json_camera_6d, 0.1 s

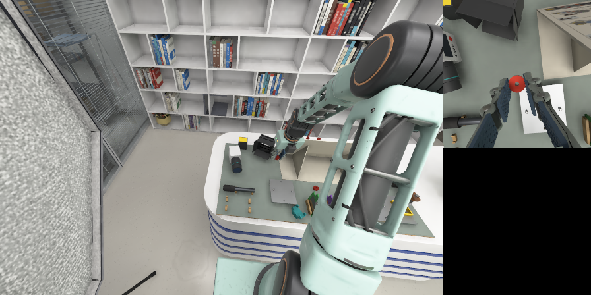R 270 42 811, -1 49 87, 100 -2 3, 24. Base. Camera 786, 0 -70 -72
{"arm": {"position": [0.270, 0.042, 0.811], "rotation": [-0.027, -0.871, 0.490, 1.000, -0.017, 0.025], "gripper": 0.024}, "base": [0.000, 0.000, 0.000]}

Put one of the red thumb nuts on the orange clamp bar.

{"arm": {"position": [0.314, 0.065, 0.789], "rotation": [-0.012, -0.869, 0.495, 1.000, -0.008, 0.011], "gripper": 0.013}, "base": [0.000, 0.000, 0.000]}
